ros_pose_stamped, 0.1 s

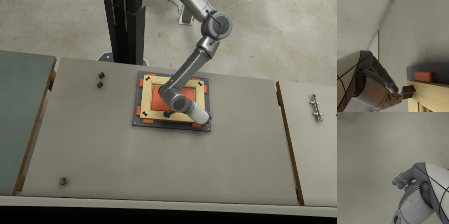R 608 -10 558, 44 88 17, 89 -45 2, 104, tips 9 -10 133, 25 112 135, 7 113 135, -11 113 131. L 305 739 76, -64 18 -74, -27 -96 0, 0, tips 17 -42 135, 18 -60 136, 6 -47 80, -11 -43 71. Base. Camera 772 671 955, -40 -9 -91, -49 86 14
right_pose: {position: {x: 0.6077, y: -0.0098, z: 0.5580}, orientation: {x: -0.545, y: -0.342, z: -0.655, w: 0.396}}
right_gripper: {position: 0.1037}
right_thumb: {thumb_x: 0.0088, thumb_y: -0.0100, thumb_z: 0.1331}
right_index: {index_x: 0.0249, index_y: 0.1123, index_z: 0.1349}
right_middle: {middle_x: 0.0065, middle_y: 0.1127, middle_z: 0.1353}
right_ring: {ring_x: -0.0114, ring_y: 0.1131, ring_z: 0.1313}
left_pose: {position: {x: 0.3046, y: 0.7385, z: 0.0762}, orientation: {x: -0.925, y: 0.127, z: 0.355, w: 0.049}}
left_gripper: {position: 0.0000}
left_thumb: {thumb_x: 0.0170, thumb_y: -0.0416, thumb_z: 0.1346}
left_index: {index_x: 0.0177, index_y: -0.0599, index_z: 0.1358}
left_middle: {middle_x: 0.0065, middle_y: -0.0471, middle_z: 0.0802}
left_ring: {ring_x: -0.0108, ring_y: -0.0432, ring_z: 0.0709}
base: {forward: 0.0000, left: 0.0000, turn_left: 0.000}

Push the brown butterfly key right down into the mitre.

right_pose: {position: {x: 0.6079, y: -0.0098, z: 0.5579}, orientation: {x: -0.545, y: -0.341, z: -0.655, w: 0.396}}
right_index: {index_x: 0.0249, index_y: 0.1122, index_z: 0.1349}
right_middle: {middle_x: 0.0065, middle_y: 0.1127, middle_z: 0.1354}
right_ring: {ring_x: -0.0114, ring_y: 0.1131, ring_z: 0.1314}
left_pose: {position: {x: 0.3049, y: 0.7390, z: 0.0758}, orientation: {x: -0.925, y: 0.127, z: 0.355, w: 0.049}}
left_thumb: {thumb_x: 0.0178, thumb_y: -0.0453, thumb_z: 0.1346}
left_index: {index_x: 0.0182, index_y: -0.0562, index_z: 0.1356}
left_middle: {middle_x: 0.0062, middle_y: -0.0472, middle_z: 0.0803}
left_ring: {ring_x: -0.0108, ring_y: -0.0432, ring_z: 0.0711}
